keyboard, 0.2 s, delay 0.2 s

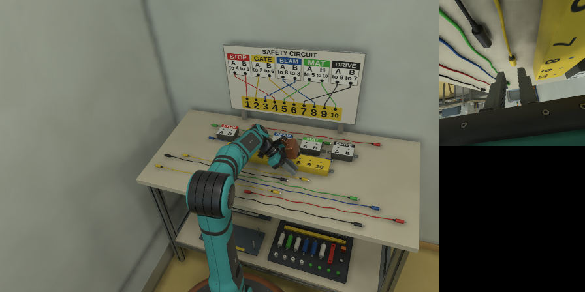R 173 1094 1047, 65 71 -27, 38 0 93, 20. Base. Camera 1150, -9 66 75, 99 14 0

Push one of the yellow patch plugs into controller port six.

> d12 f13 s5
